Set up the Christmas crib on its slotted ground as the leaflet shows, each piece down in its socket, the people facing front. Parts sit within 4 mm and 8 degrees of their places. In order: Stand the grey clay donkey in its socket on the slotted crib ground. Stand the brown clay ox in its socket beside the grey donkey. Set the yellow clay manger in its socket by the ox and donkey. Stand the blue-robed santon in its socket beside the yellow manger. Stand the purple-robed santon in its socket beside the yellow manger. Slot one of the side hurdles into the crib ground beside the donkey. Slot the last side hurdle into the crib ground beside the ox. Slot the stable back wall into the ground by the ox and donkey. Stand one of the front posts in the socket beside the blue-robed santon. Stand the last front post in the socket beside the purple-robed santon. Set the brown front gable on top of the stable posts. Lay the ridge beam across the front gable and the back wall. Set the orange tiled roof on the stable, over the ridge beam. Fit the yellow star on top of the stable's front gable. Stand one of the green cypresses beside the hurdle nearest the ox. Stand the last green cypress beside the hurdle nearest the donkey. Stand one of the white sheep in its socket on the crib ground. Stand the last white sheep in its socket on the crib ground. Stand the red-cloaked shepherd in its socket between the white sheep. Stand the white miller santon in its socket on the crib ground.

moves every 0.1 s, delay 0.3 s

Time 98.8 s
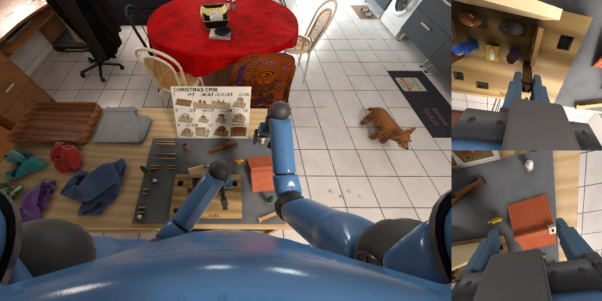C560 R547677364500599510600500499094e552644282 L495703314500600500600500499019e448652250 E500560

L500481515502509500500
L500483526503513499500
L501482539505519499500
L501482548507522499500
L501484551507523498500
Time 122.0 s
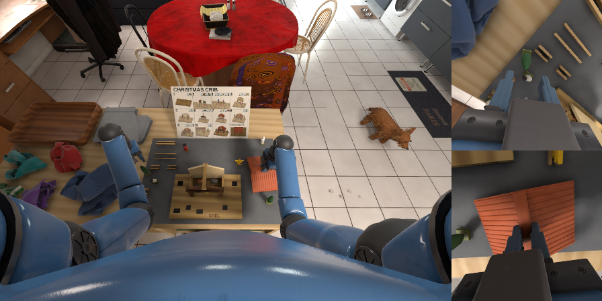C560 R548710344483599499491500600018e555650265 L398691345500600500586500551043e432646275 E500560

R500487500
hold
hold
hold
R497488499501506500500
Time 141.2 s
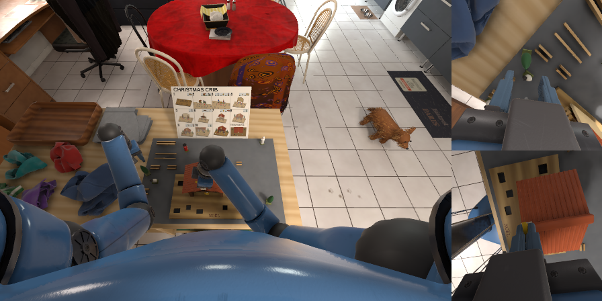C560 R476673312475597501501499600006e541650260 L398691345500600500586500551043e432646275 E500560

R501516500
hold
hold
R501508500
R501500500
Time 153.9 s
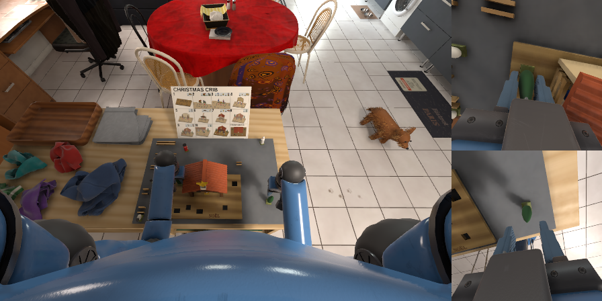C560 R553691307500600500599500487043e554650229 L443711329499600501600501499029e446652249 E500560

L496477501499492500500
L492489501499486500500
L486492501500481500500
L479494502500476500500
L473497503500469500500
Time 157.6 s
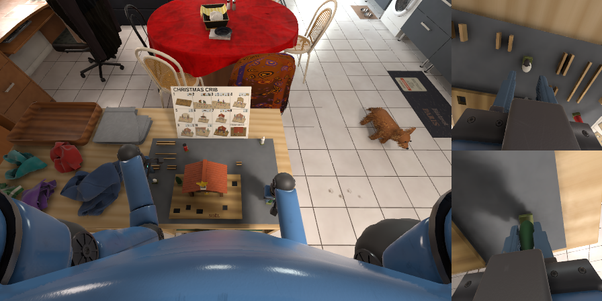C560 R553715306500600500599500487024e554650227 L410707333500600500498500600036e440651260 E500560

R500488500
R500484499
R500482500
R500488500
hold
hold
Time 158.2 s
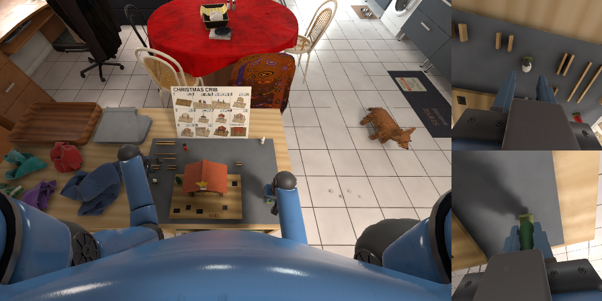C560 R553710306500600500599500487024e554650226 L410707333500600500498500600036e440651260 E500560

R489499506500499500500
R476498513500498500500
R466498518500497500500
R459497522500497501500
R455496524500496501500
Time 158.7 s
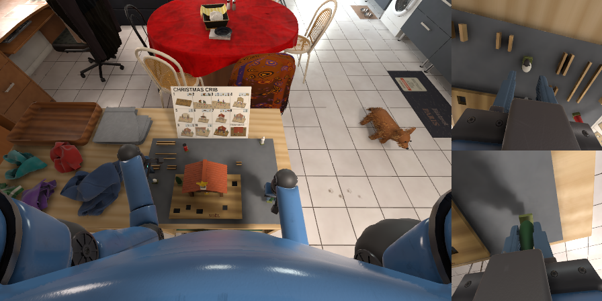C560 R551707307500600500599500488024e554650228 L410707333500600500498500600036e440651260 E500560

R454497524500496501500
R455497524500496501500
R457497523500496501500
R465500519500497501500
R474504514500498501500
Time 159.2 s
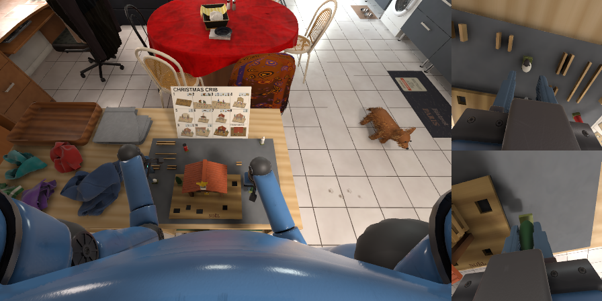C560 R529706319500600500600500494024e554652244 L410707333500600500498500600036e440651260 E500560

R485506508500498500500
R494506504
hold
hold
hold
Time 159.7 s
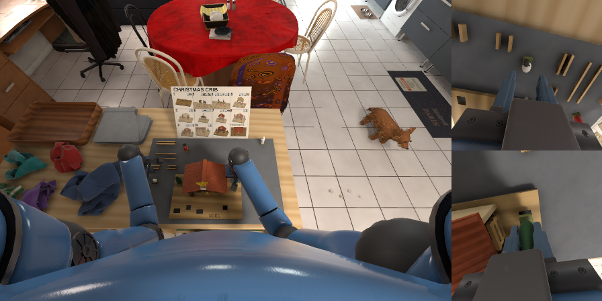C560 R512707328500600499600500500024e548651257 L410707333500600500498500600036e440651260 E500560

hold
R500503499
R501505499
R501505499
R500505500
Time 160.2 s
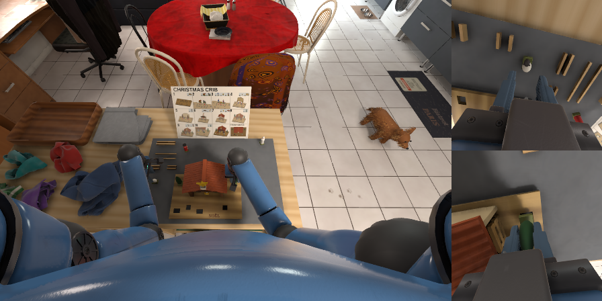C560 R512708329500600499600500500024e547651258 L410707333500600500498500600036e440651260 E500560

R500505500
R500505500
R500505500
R500504500
R500503500
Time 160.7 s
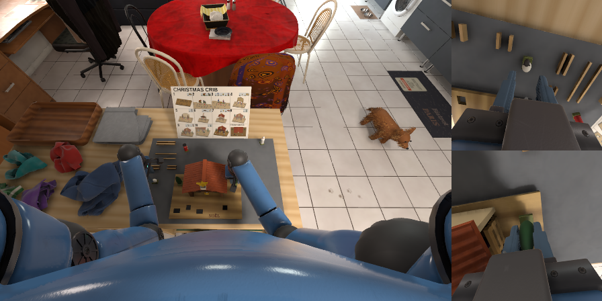C560 R512711329500600499600500500024e548651258 L410707333500600500498500600036e440651260 E500560

hold
hold
hold
R500503500500500500510
R500503500500500501506
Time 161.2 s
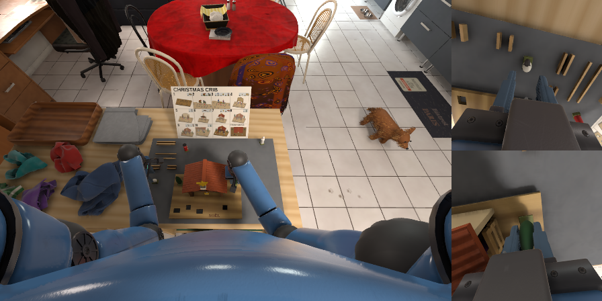C560 R512712329500600500600500500024e547651258 L410707334500600500498500600036e440651260 E500560

hold
hold
hold
hold
R500493499
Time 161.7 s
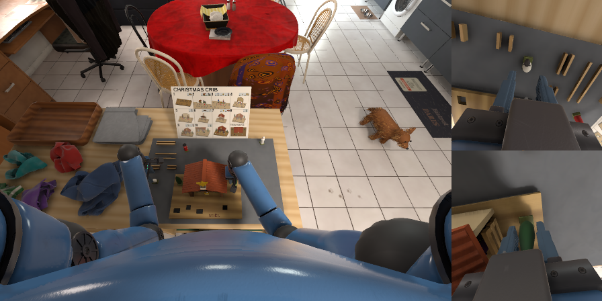C560 R512713329500600499600500500033e548651258 L410707334500600500498500600036e440651260 E500560

R500483499
R500472500
R500462501
R501464502500501499500
R502476503501503499500
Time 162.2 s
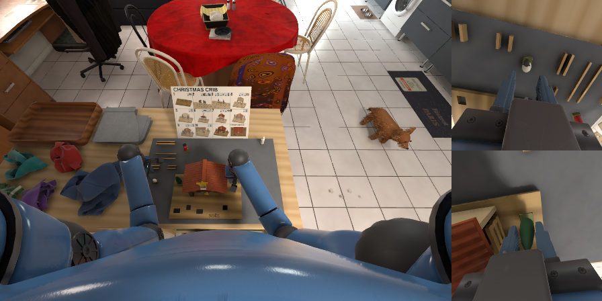C560 R512710329499600499600501500030e548651257 L410707333500600500498500600036e440651260 E500560

R503488505501505500511
R505494507501506500500
R510497516503511500500
R518499529506519499500
R525500539507526498500
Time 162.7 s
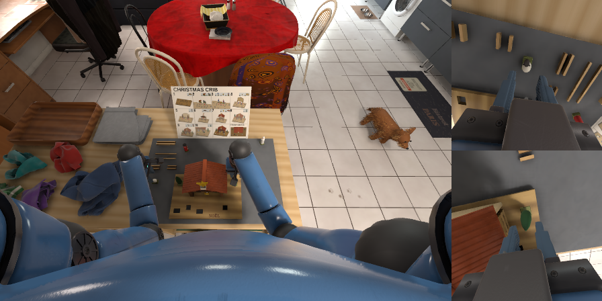C560 R513694331500600501600500495030e547651259 L410707333500600500498500600036e440651260 E500560

R528502543507528497500
R529502545508529496500
R530502544508529496500
R530502544507529495500
R531502544506530494500
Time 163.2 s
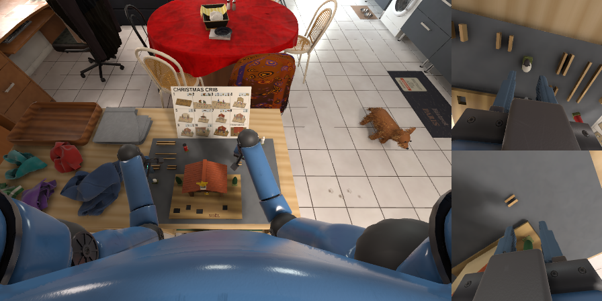C560 R525695349506599511589500454041e546649266 L410707333500600500498500600036e440651260 E500560

R531502543506530493500
R530502542505529492500
R529502540504528492500
R526501536503525493500
R523501531502522494500
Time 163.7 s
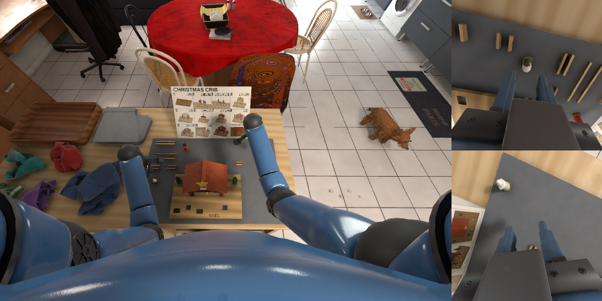C560 R542696373525596514550500413041e545643284 L410707333500600500498500600036e440651260 E500560

R517501525502518495500
R512500517501512496500
R506499507501505498500
R501499501501501500500
hold
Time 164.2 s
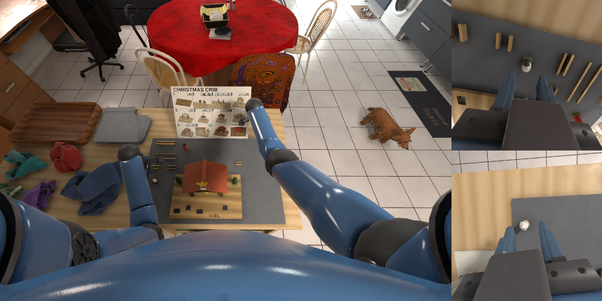C560 R555697390540592503510500400041e544624310 L410707333500600500498500600036e440651260 E500560

hold
hold
L500509500
L499519500
L499524500
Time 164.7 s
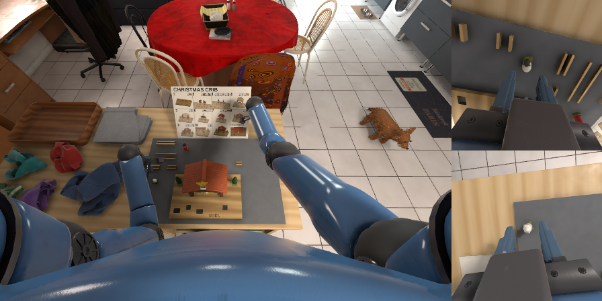C560 R556697391540591503507500400041e543620314 L410707334500600500498500600036e440651260 E500560

L499525500
L500522500
L500516500
L500508500
hold
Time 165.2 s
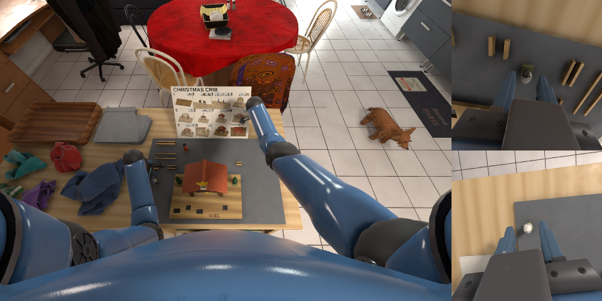C560 R556697391540591503507500400041e544620313 L409719333500600499498501600036e440651260 E500560

R500499500
L500499499501500500463
hold
hold
hold
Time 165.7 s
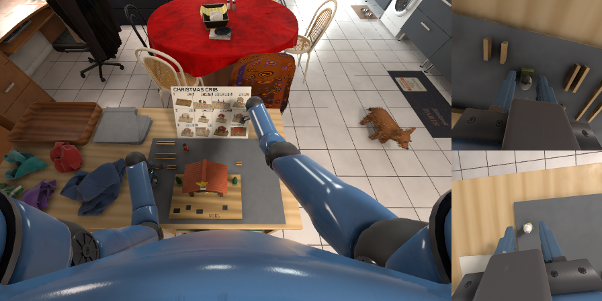C560 R556697391540591503507500400041e543620313 L409722333500600500498500600036e440650261 E500560

hold
hold
hold
hold
L500499500
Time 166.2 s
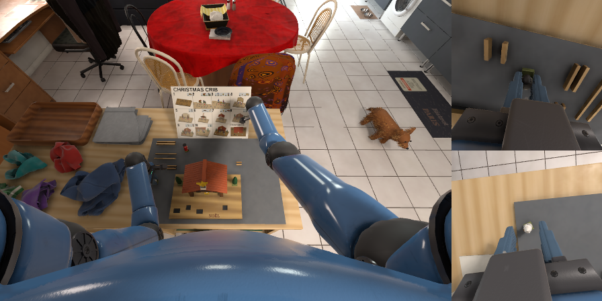C560 R556697391540591503507500400041e543620314 L409722333500600501498499600017e440651260 E500560

L500494500
L500488500
L500484500
L501482500
L500488500
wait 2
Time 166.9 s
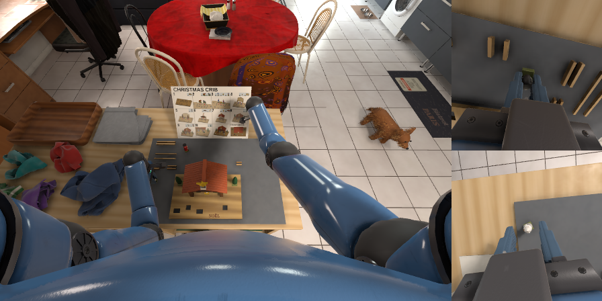C560 R556697391540591503507500400041e544620314 L409717333500600501498499600017e440651260 E500560

hold
L508499492
L516498482500501500500
L522498474
L528497470
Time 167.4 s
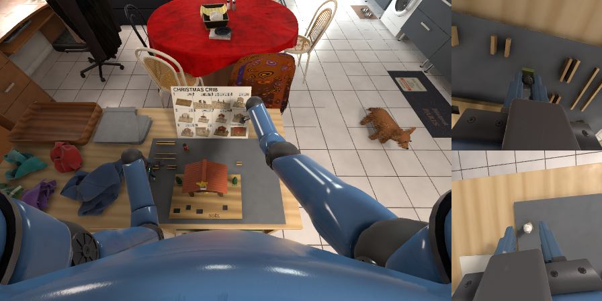C560 R556697391540591503507500400041e544620313 L410714333500600501498499600017e440651259 E500560

L531497467499501500500
L531497465
L531498465
L531498466
L530498467500501500500
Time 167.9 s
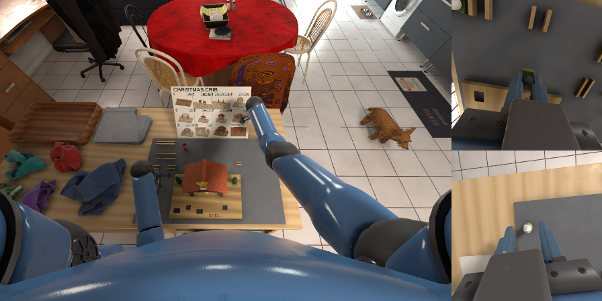C560 R556697391540591503507500400041e543620314 L424713317499600500500500600017e447652243 E500560

L527499469
L521502476
L515505484
L508507491
L503506497
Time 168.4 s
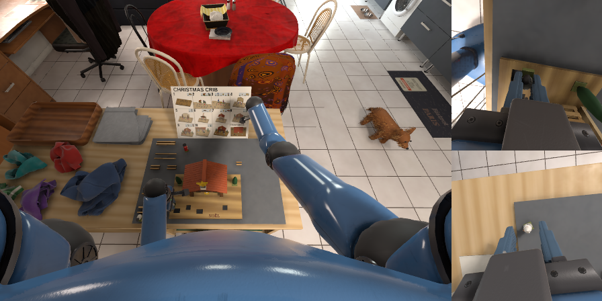C560 R556697391540591503507500400041e543620314 L439712301499600500501500600017e449648221 E500560

L501503499
L501501499
hold
hold
L500502501500500499500
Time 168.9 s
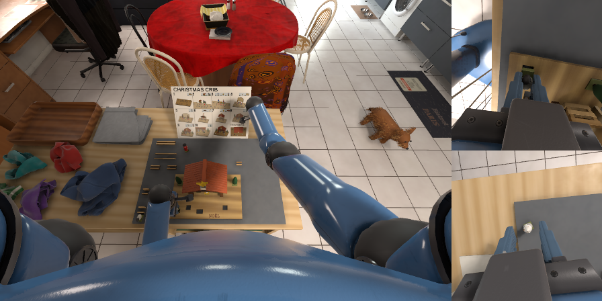C560 R556697391540591503507500400041e544620313 L443715296499600500501500600017e448647216 E500560

L500504501
L500505501
L500505500
L500505500
L500505500501500500500
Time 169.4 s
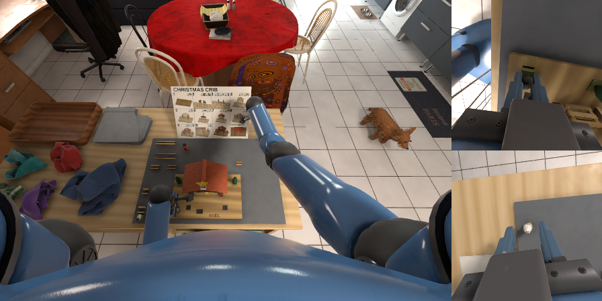C560 R556697391540591503507500400041e544620314 L443716296500600500501500600017e448647217 E500560

L500505500
L500505500
L500503500
hold
hold
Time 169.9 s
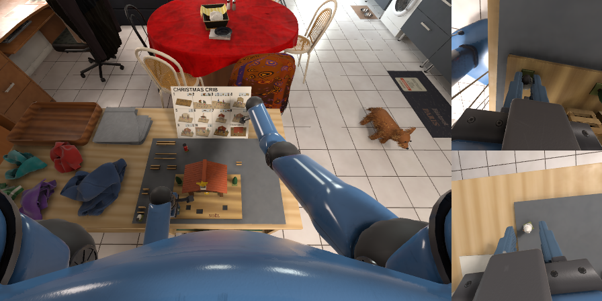C560 R556697391540592503507500400041e543620314 L443719296500600500501500600017e448647217 E500560

L500502500500500500510
L500502500500500500507
hold
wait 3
L500494500
L500484500
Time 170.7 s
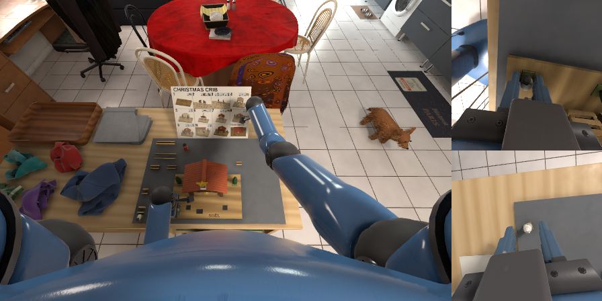C560 R556697391540592503507500400041e543620314 L443720296500600500501500600024e448647217 E500560

L500476500501506499500
L499472499501515497500
L495474499500521496513
L490479499499523496500
L485484499499524496500
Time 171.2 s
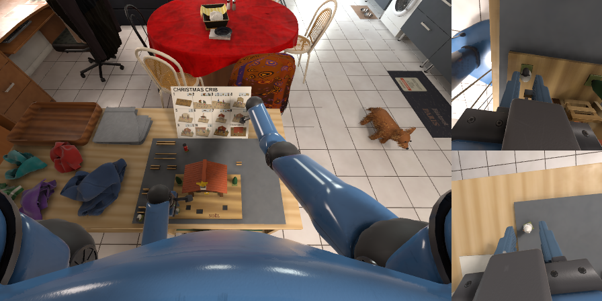C560 R556697391540591503507500400041e543620314 L443712296501600501508498600024e448647216 E500560

L480490498498525497500
L475495497497528497500
L470500497496532496500
L467505496495535496500
L466507496495536498500
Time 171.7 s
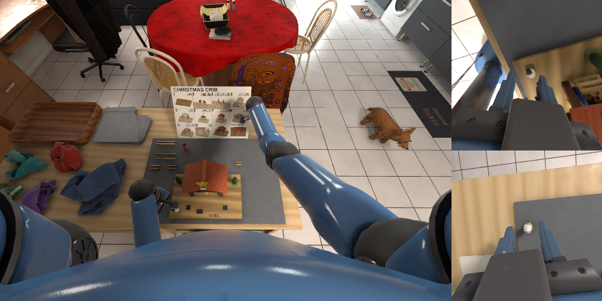C560 R556697391540592503507500400041e543620314 L435703295509600497552498586037e453648220 E500560

L466508496495536500500
L465509496494536501500
L465509496493535501500
L466508496491534500500
L471507496491529500500
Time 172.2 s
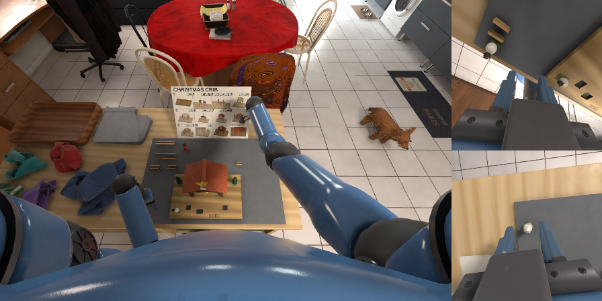C560 R556697391540592503507500400041e544620313 L417706293507598482594500535037e453651233 E500560

L477505497492523500500
L485503498494515500500
hold
hold
hold
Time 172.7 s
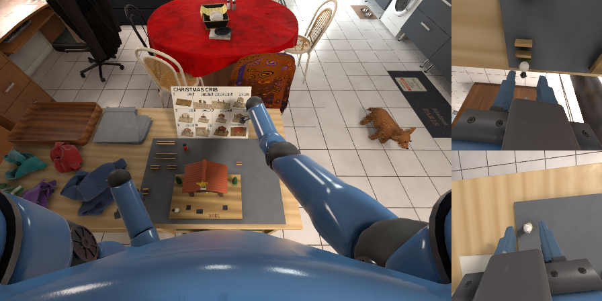C560 R556697391540591503507500400041e544620313 L401710291495594467598499483037e448652243 E500560

hold
L499512496
L499524492
L499525491
L499520493
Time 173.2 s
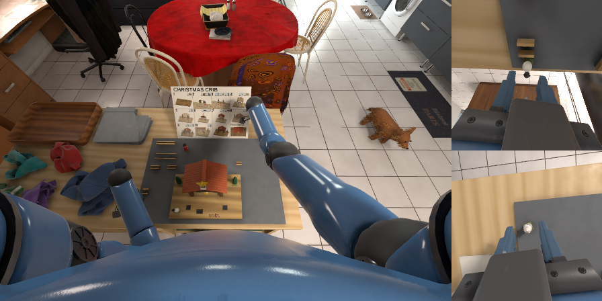C560 R556697391540592503507500400041e543620314 L400710291493594467598500480037e447652244 E500560

L499511496
L500503498
hold
L500499500500500501463
hold
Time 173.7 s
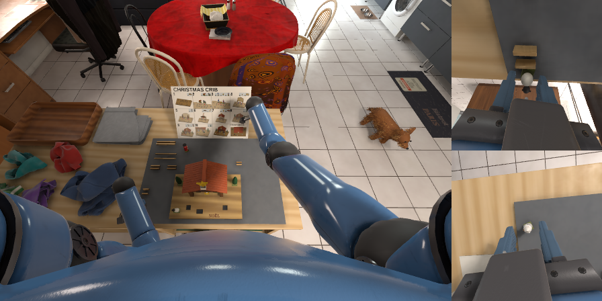C560 R556697391540591503507500400041e544620314 L400721288494594466598500480037e448652243 E500560

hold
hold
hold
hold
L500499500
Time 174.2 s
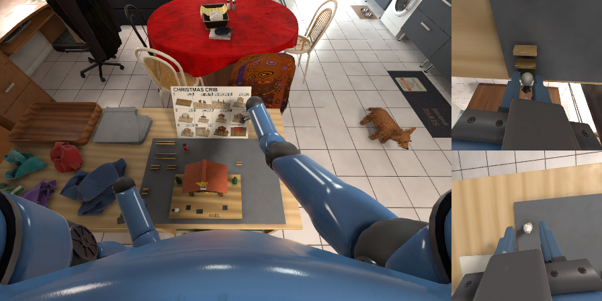C560 R556697391540591503507500400041e544620314 L400720288493594466598500480018e449652242 E500560

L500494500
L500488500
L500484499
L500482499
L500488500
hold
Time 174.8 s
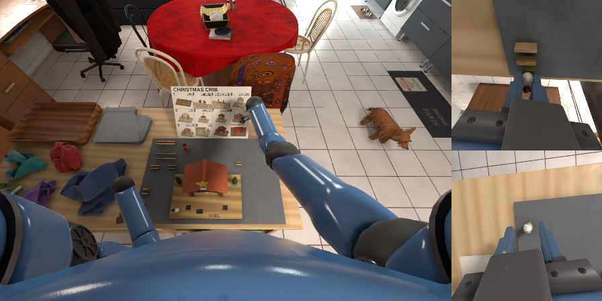C560 R556697391540591503507500400041e544620314 L400718288493594467598500480017e449652242 E500560

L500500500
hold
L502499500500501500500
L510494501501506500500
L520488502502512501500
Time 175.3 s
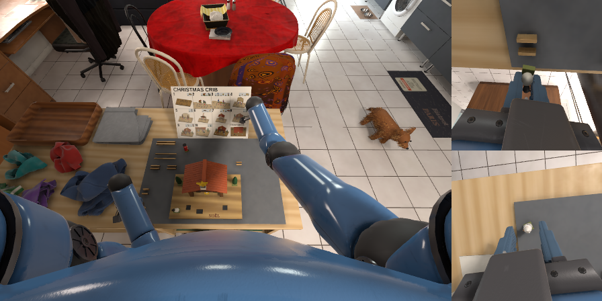C560 R556697391540591503507500400041e543620314 L400713288493594466598500480017e449652242 E500560

L530483503502517501500
L538479504502521500500
L541477505503524500500
L542478505505525501500
L544480506506526500500
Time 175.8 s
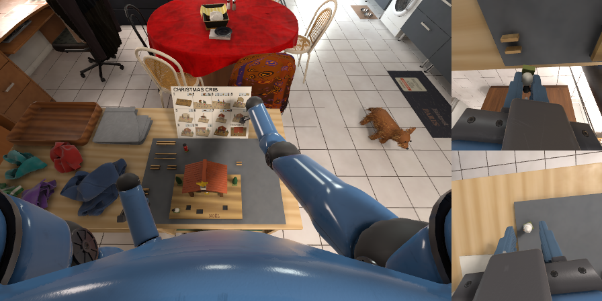C560 R556697391540591503507500400041e544620313 L408708288486594470593502464017e452651234 E500560

L546483506505526499500
L548486506504527499500
L549490507503527498500
L550494507502527498500
L549498507502527498500
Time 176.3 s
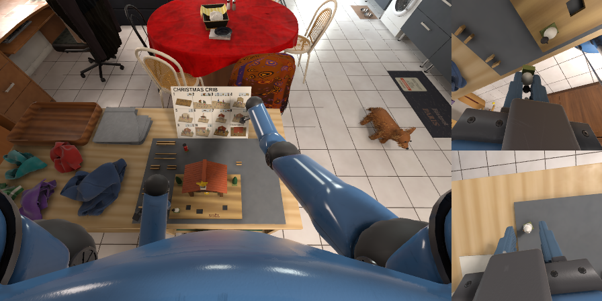C560 R556697391540591503507500400041e543620314 L432697292474596488566509425017e445648219 E500560

L544504505500524499500
L537510503497520501500
L528517502496516502500
L521522502495512503500
L514527501495508503500
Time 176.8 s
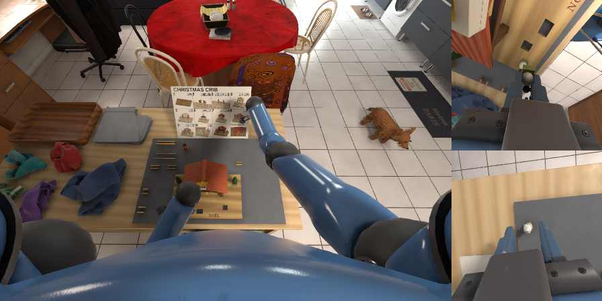C560 R556697391540591503507500400041e543620314 L458694294473596506521512403017e432648224 E500560

L509531500495505503500
L504528500496503503500
L501521500497501502500
L500512499
hold
